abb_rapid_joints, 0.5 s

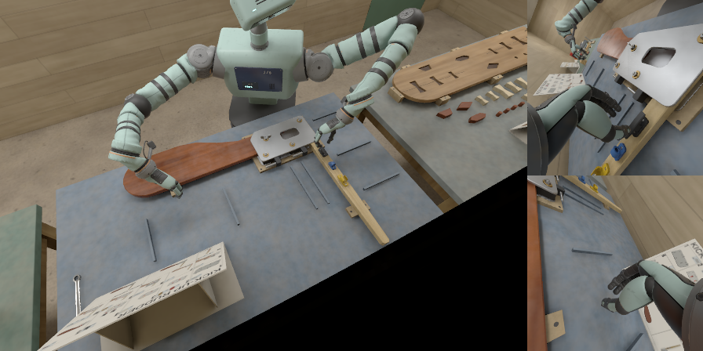R joints 72 59 -37 76 127 -93 -11, 605 -238 110, 0 0 -100, 40 92 0, 17, tips 13 24 105, 17 54 106, 3 55 106. L joints 45 126 -44 143 141 -30 -42, 345 272 100, 14 3 -99, -41 91 -3, 27, tips 13 -20 104, 18 -59 105, 4 -59 105. Torso joints 190. Base. Camera 958 120 845, -51 -7 -85, -10 99 -3
T_ROB_R: MoveAbsJ [72.0,59.0,-37.4,76.0,127.1,-93.2,-11.0], vmax, fine, tool0;
T_ROB_R: g_MoveTo 17.3;
T_ROB_R: Set_thumb [12.8,24.4,104.5];
T_ROB_R: Set_index [17.4,53.9,105.6];
T_ROB_R: Set_middle [3.1,54.8,105.5];
T_ROB_L: MoveAbsJ [44.8,126.4,-43.5,142.9,141.2,-30.2,-42.4], vmax, fine, tool0;
T_ROB_L: g_MoveTo 26.8;
T_ROB_L: Set_thumb [13.1,-19.6,104.1];
T_ROB_L: Set_index [18.1,-59.1,105.1];
T_ROB_L: Set_middle [3.6,-58.8,105.0];
Set_torso [190.5];
Set_base [0.0,0.0,0.0];

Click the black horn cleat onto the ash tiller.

T_ROB_R: MoveAbsJ [66.1,70.3,-34.5,89.7,126.7,-88.1,-1.5], vmax, fine, tool0;
T_ROB_R: g_MoveTo 44.8;
T_ROB_R: Set_thumb [12.8,7.8,104.5];
T_ROB_R: Set_index [17.4,70.8,105.6];
T_ROB_R: Set_middle [3.1,69.6,105.5];
T_ROB_L: MoveAbsJ [41.5,124.2,-35.5,132.7,141.9,-36.9,-29.8], vmax, fine, tool0;
T_ROB_L: g_MoveTo 51.4;
T_ROB_L: Set_thumb [13.1,-7.6,104.1];
T_ROB_L: Set_index [18.1,-72.1,105.1];
T_ROB_L: Set_middle [3.6,-71.8,105.0];
